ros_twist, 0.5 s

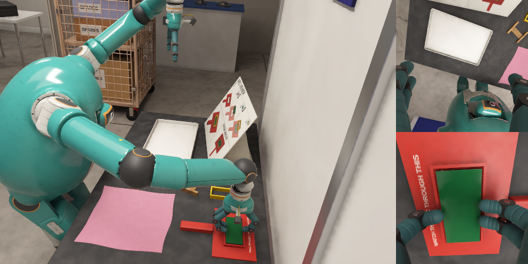R 575 -408 14, 0 1 -100, -97 24 0, 44, tips 0 -32 130, 12 29 131, -12 29 131. L 422 124 423, 0 0 -100, 0 -100 0, 126, tips 0 75 145, 12 -74 147, -12 -74 147. Base. Camera 304 -1091 773, 17 85 -50, 99 -16 6

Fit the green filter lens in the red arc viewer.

right_twist: {linear: {x: -0.001, y: 0.000, z: 0.000}, angular: {x: -0.01, y: 0.00, z: 0.00}}
right_gripper: {position: 0.053}
right_thumb: {thumb_x: 0.000, thumb_y: -0.007, thumb_z: 0.006}
right_index: {index_x: 0.000, index_y: 0.013, index_z: 0.008}
right_middle: {middle_x: 0.000, middle_y: 0.013, middle_z: 0.008}
left_twist: {linear: {x: 0.000, y: 0.000, z: 0.000}, angular: {x: 0.00, y: 0.00, z: 0.00}}
left_gripper: {position: 0.126}
left_thumb: {thumb_x: 0.000, thumb_y: 0.000, thumb_z: 0.000}
left_index: {index_x: 0.000, index_y: 0.000, index_z: 0.000}
left_middle: {middle_x: 0.000, middle_y: 0.000, middle_z: 0.000}
cmd_vel: {linear: {x: 0.000, y: 0.000}, angular: {z: 0.000}}
